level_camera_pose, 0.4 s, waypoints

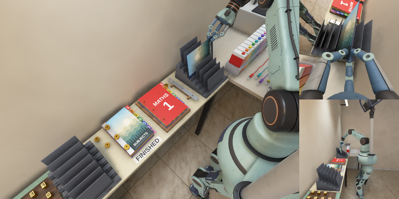R 284 601 795, -57 69 -44, -54 9 84, 4, tips 0 -11 147, 8 5 148, -8 5 148. Base. Camera 803, -5 82 57, 100 6 0
R571650449443569456446509584004t500500500i500500500m500500500 B500500500

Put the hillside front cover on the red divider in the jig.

R571650449443569456446509584039t500533475i463478461m537478460
